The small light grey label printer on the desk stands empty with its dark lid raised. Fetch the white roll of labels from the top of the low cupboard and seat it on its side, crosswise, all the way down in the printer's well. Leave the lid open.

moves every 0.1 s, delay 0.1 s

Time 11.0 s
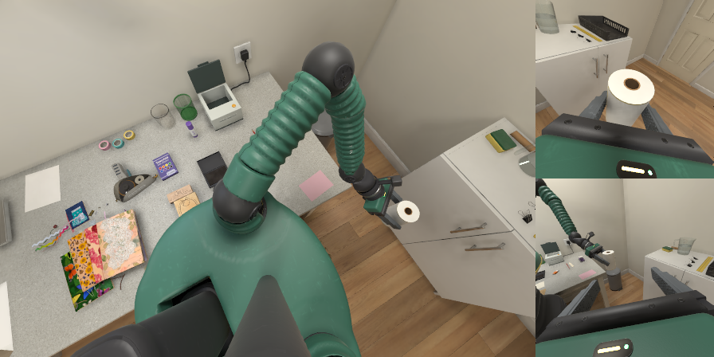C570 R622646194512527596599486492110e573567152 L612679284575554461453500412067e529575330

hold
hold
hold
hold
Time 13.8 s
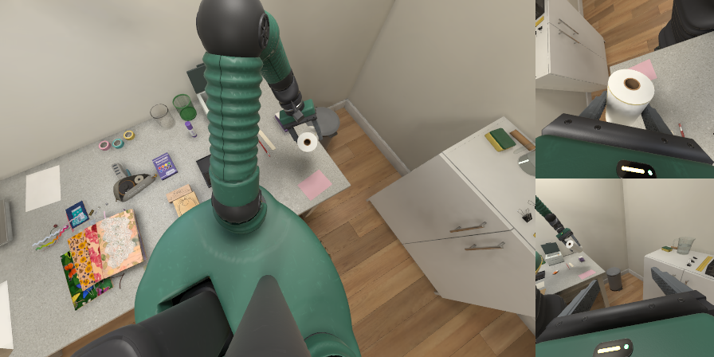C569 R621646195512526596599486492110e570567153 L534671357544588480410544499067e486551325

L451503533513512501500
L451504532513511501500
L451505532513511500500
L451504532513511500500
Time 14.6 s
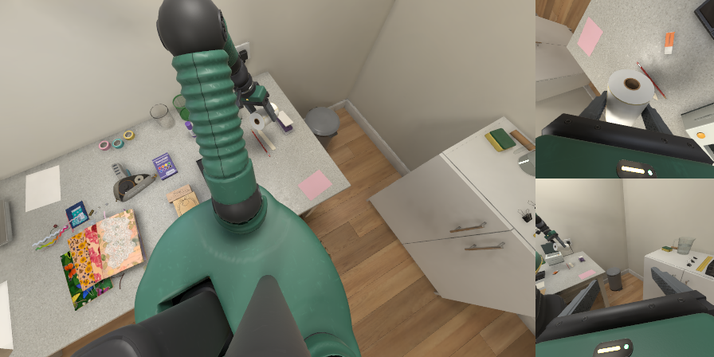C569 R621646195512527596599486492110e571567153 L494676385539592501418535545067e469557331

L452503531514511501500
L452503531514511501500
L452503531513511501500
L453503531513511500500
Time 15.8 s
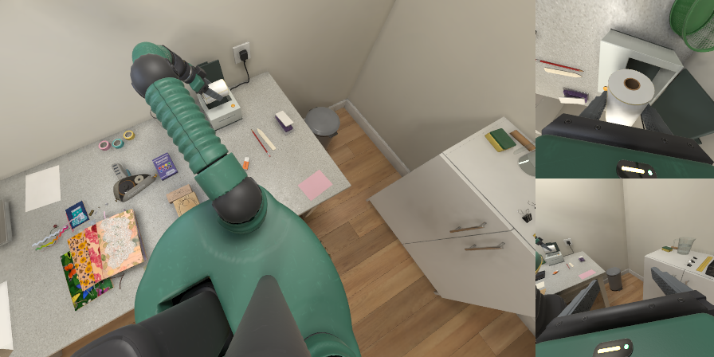C569 R622646195512527596599486492110e571567153 L444687425545585528448499585067e440591343

L496504511
L500499504
hold
hold
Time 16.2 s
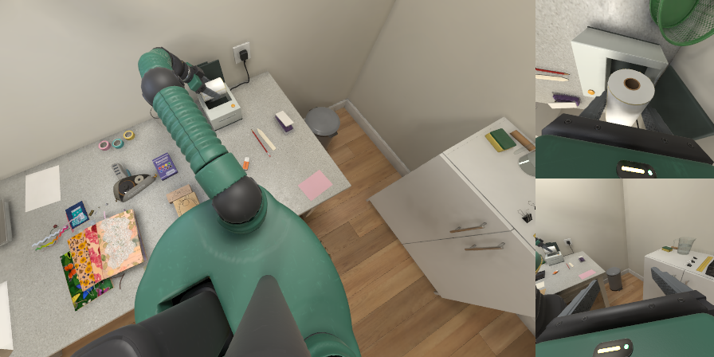C569 R622646195512527596599486492110e571567153 L441691431545584530451494587067e439600345

hold
hold
L501497498
L502497497
hold
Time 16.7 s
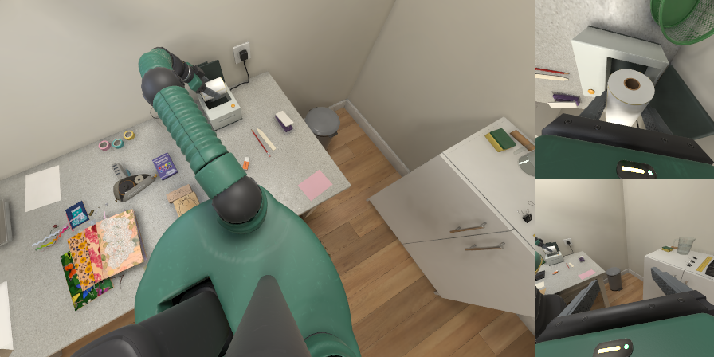C569 R622646195512527596599486492110e571567153 L441691431545584530451495587067e439599345

hold
hold
L500497499
L500501501
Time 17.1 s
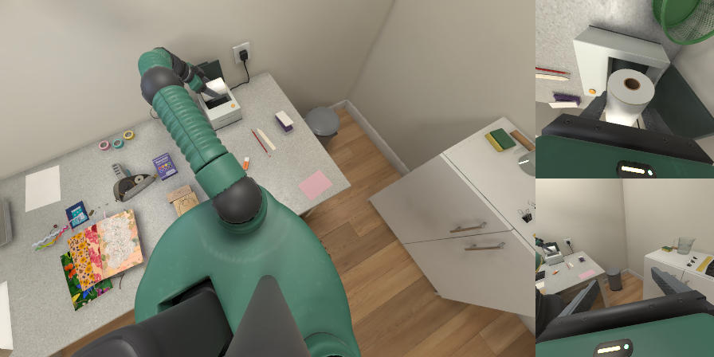C569 R621646195512527596599486492110e571567153 L441691431545584530451495587067e439599345

L500510505501501500500
L500520507
L500528504
L500530501501500500500
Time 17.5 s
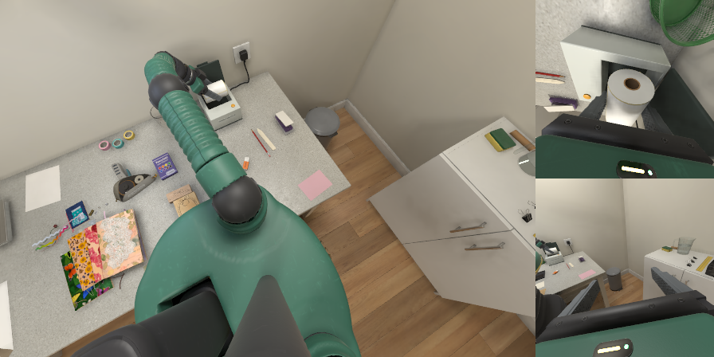C569 R621646195512527596599486492110e571567153 L441699433545584530452494588067e440609348

L500528499
L500524499
L500520499
L500516499
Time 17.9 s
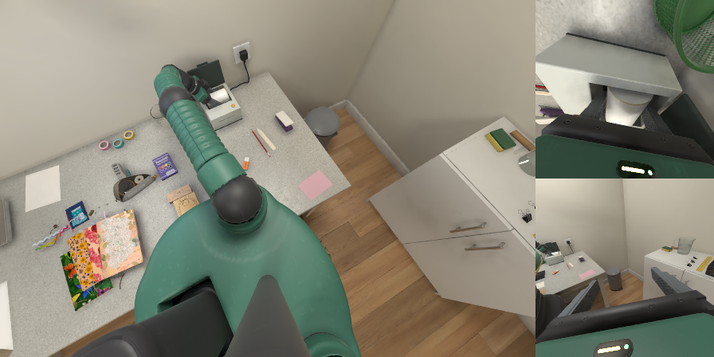C569 R622646195512527596599486492110e571567153 L442710433546584530452494588067e440617348

L499511499
L499506499
L500501499
hold
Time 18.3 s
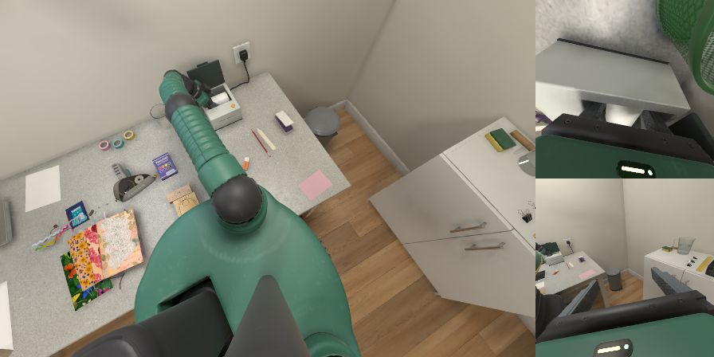C569 R621646195512527596599486492110e571567153 L441715433545584531452494588067e441624349

hold
hold
L500500499500500500510
L500499499500500500503
hold
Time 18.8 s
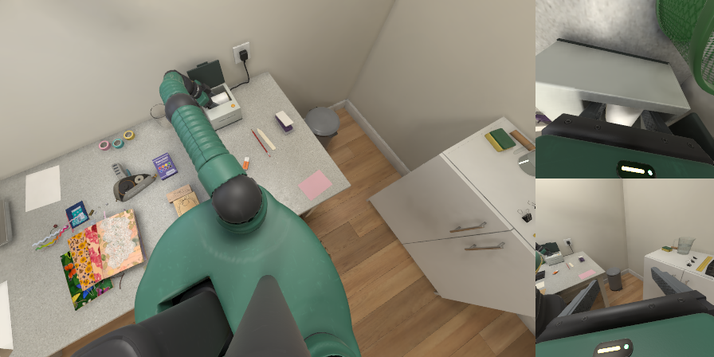C569 R621646195512527596599486492110e571567153 L441715434545584531452493588070e441623349

L500498499
L500497499
L500495499
L500488500
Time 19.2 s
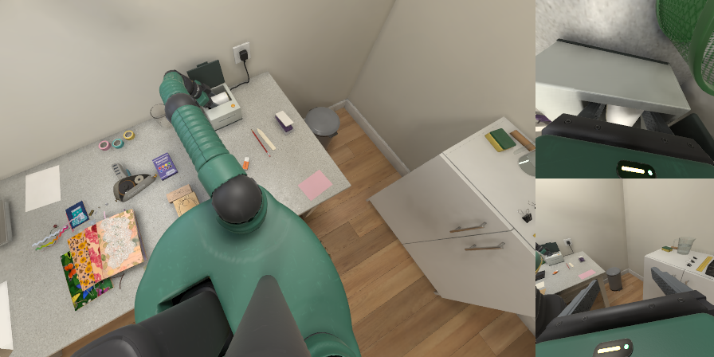C569 R621646195512527596599486492110e571567153 L441715433545584531452494588070e441623349

L500480500501500500500
L500469499
L500461499
L500454498
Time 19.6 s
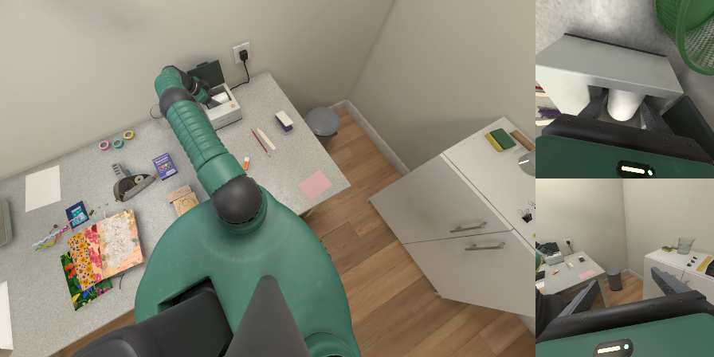C569 R621646195512527596599486492110e571567153 L442705433545584532452493588070e439611348

L502451495
L508452485
L514456473500501500540
L520462462
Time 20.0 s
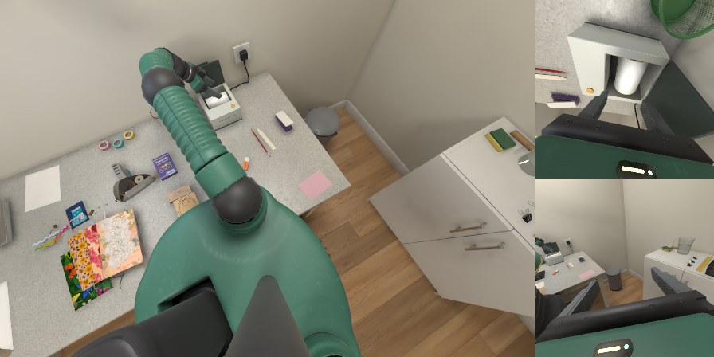C569 R621646195512527596599486492110e571567153 L444686429545584532452492587071e439590342

L523470456
L524478454499500499500
L524485455
L520491462
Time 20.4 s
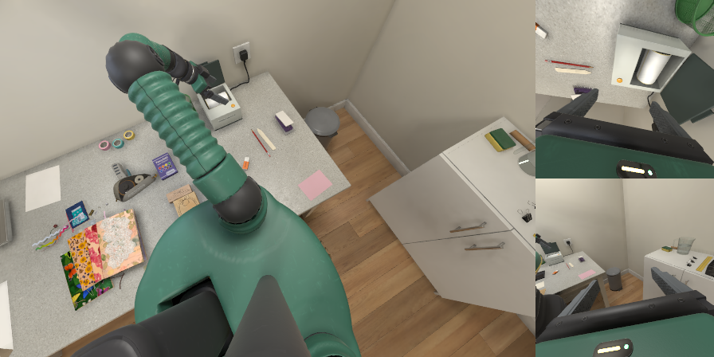C569 R621646195512527596599486492110e571567153 L452676414544584532452492587110e440573332

L515495471
L508497485
L503499495
hold
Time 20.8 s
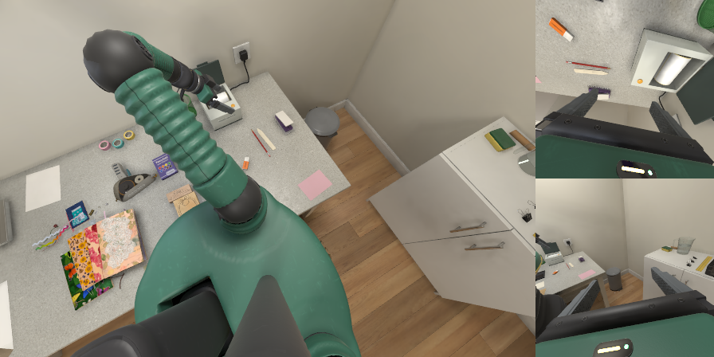C569 R621646195512526596599486492110e571567154 L458673402545583532452492587110e442564324

hold
hold
hold
L499499500
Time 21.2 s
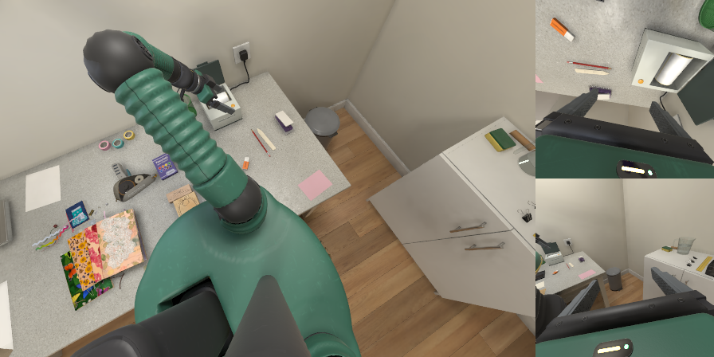C569 R621646195512527596599486492110e571567153 L458673402545583531452493588110e442564324

hold
L499499500
hold
hold
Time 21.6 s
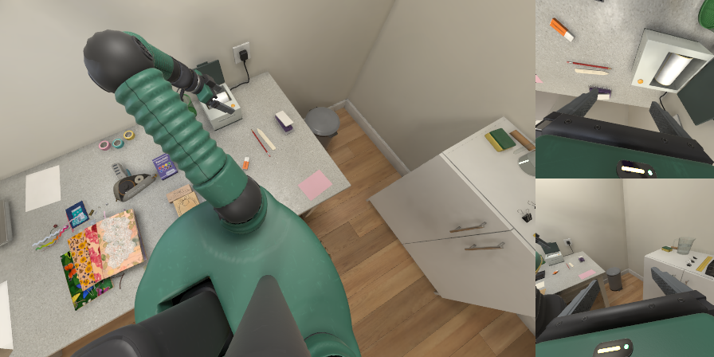C569 R621646195512527596599486492110e571567153 L458673402545583531452493588110e442565324

hold
hold
hold
hold
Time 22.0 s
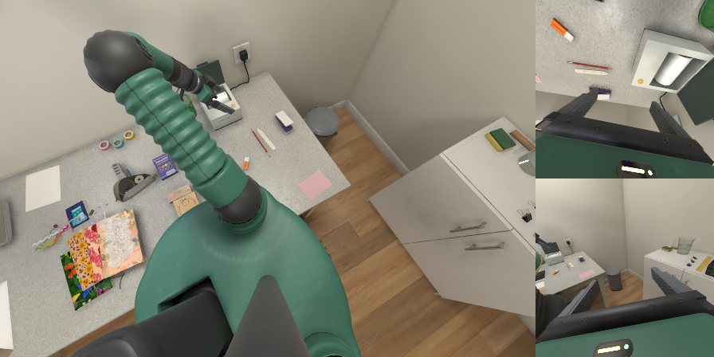C569 R621646195512527596599486492110e571567153 L458673402545583531452493588110e442565324

hold
hold
hold
hold
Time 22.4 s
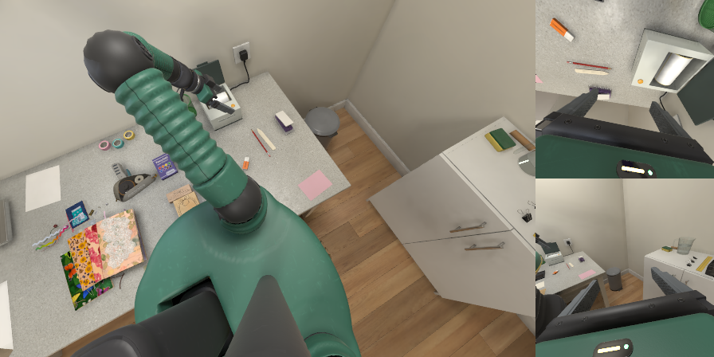C569 R621646195512527596599486492110e571567153 L458673402545583531452493588110e442565324

done
